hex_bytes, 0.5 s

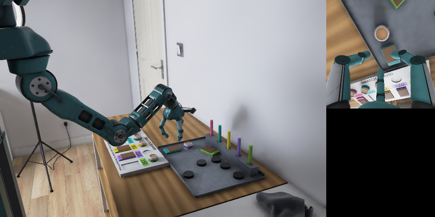R 26 546 1202, 2 100 4, -56 4 -82, 58, tips 0 -37 152, 32 19 152, -32 19 152. Base. Camera 618, -2 32 95, 100 6 0

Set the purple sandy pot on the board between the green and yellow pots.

A5C6B68E176B80592D9BF800800800800800800800800800800800800
